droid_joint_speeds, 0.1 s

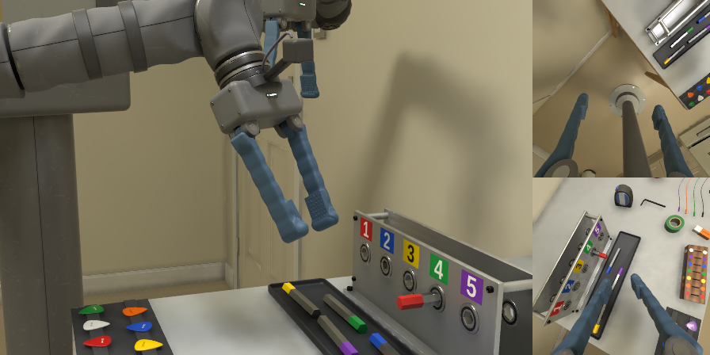R joints 72 9 -70 77 75 -100 -94, 690 30 150, 49 8 -87, 12 -99 -2, 38. L joints 95 62 -77 124 -125 129 -148, 409 272 271, 0 0 -100, 24 -97 0, 124. Camera 1130 -425 313, -73 66 -18, 67 74 0

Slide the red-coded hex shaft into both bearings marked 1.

[0.05, -0.20, -0.24, -0.41, -0.31, 0.54, -1.49, 0.69, 0.00, -0.01, 0.00, 0.00, 0.00, 0.00, 0.00, 0.00]
